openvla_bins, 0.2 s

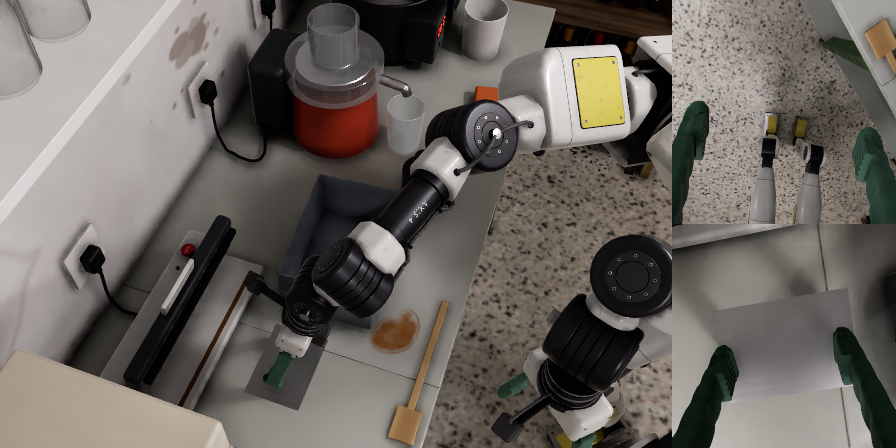R -85 219 1233, -24 51 83, 36 -75 56, 84. L 259 267 924, 2 60 80, -42 -72 55, 124. Camera 1159, -2 -61 -80

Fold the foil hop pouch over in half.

129 131 130 127 130 125 173 128 128 128 128 128 128 255
